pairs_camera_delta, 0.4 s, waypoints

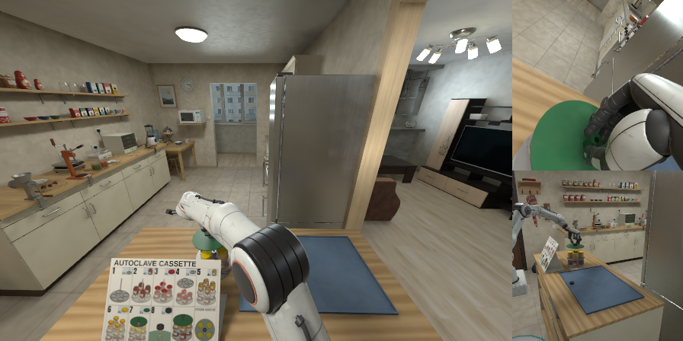R -217 301 833, 2 91 42, 20 -41 89, 10, tips 21 50 176, 34 81 178, 9 81 177, -15 60 80, -31 59 72. Base. Camera 819, 0 -93 -37

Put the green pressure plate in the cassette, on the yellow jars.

position x=+0 y=+3 z=+0 rotation rx=+0.7 ry=+0.0 rz=+0.0 grip=-10 thumb thumb_x=+2 thumb_y=+16 thumb_z=-5 index index_x=-2 index_y=-9 index_z=-3 middle middle_x=+0 middle_y=-8 middle_z=-3 ring ring_x=+0 ring_y=+0 ring_z=+0 little little_x=+1 little_y=+0 little_z=+0 | base forward=+0 left=+0 turn_left=+0.0
